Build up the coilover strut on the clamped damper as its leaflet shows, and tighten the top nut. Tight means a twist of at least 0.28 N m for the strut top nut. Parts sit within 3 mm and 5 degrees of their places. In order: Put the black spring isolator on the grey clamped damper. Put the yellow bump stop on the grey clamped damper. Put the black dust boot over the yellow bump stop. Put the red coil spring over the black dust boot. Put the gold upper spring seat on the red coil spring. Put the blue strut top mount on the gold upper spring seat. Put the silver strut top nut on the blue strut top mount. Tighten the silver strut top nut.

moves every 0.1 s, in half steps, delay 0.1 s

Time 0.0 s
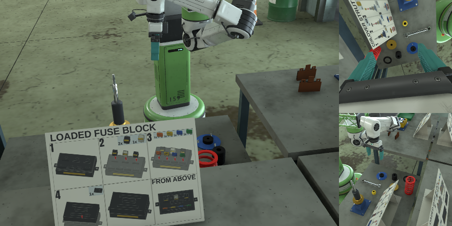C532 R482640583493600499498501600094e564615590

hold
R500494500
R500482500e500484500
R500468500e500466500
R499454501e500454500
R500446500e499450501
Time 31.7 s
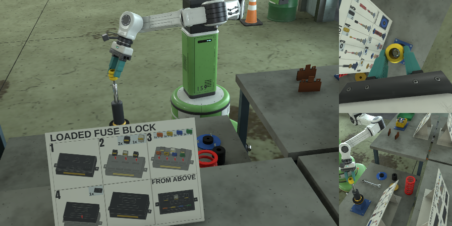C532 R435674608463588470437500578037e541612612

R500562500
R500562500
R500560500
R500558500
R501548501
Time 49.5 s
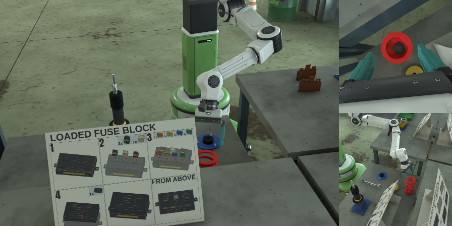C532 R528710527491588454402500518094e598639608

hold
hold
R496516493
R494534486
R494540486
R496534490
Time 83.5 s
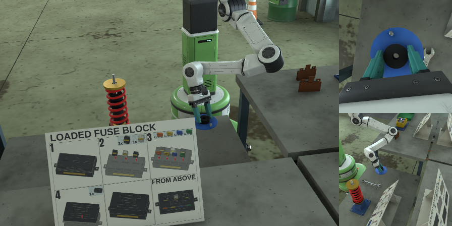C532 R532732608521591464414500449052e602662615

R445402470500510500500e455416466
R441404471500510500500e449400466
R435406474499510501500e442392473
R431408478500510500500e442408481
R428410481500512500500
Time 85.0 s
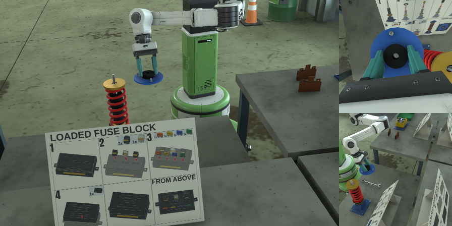C532 R467668600509591460402500479052e544612611

R390480525500510500500
R392492525500510500500
R401500522499510501500
R424504516497508500500
R448506510497506500500
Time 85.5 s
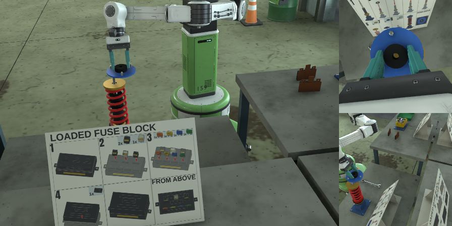C532 R442665605505591459401500487052e524613620

R473504504
hold
hold
hold
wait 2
R500502500
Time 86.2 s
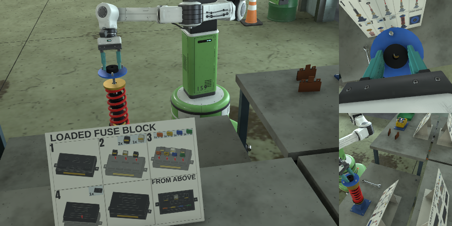C532 R435666607504591458401500490052e518614624

R500506500
R501508501
R501508501
R500508500
R500508500
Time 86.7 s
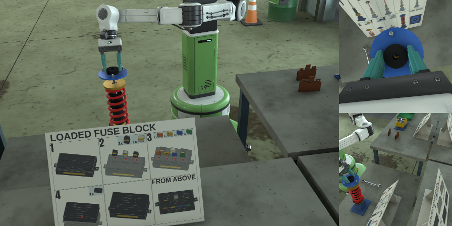C532 R435668607504591458401500490052e518615624

R500508500
R500510500
R500508500
R500508503
R500508503
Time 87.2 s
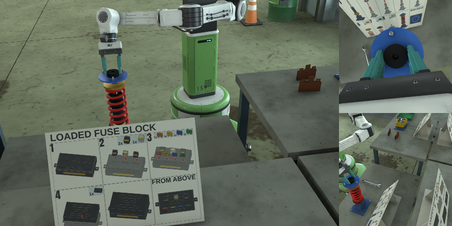C532 R435671607504591458401500489052e518617623

R500508500
R500508500
R501508501
R501508501
R500508500
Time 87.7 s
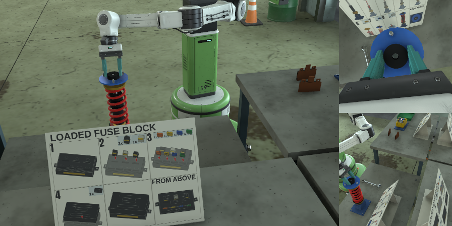C532 R435674607504591458401500490052e518619623

R500510500
R499508501
R499508501
R500508500
R501508501
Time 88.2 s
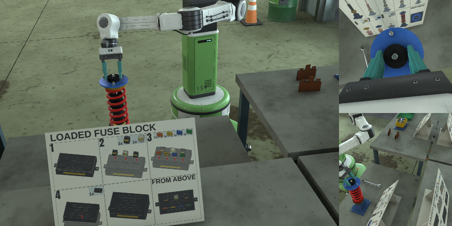C532 R435677607505591458401500489052e518620623

R501506501
hold
R500500500
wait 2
R499500501500500500510
R500500500500500500508
hold
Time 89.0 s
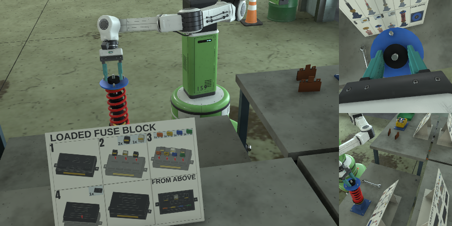C532 R435679607504591458401500490052e518621623

hold
hold
hold
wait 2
R498478513
R501456524
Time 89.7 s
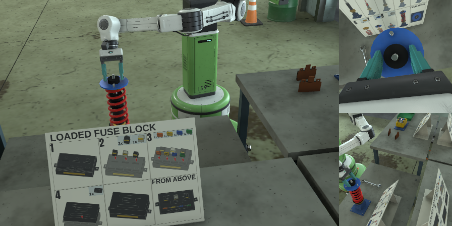C532 R435679607505591458401500489060e518620623

R521440524
R547444510500498500500
R572468485
R591500461500498500500
R601520448499496499500
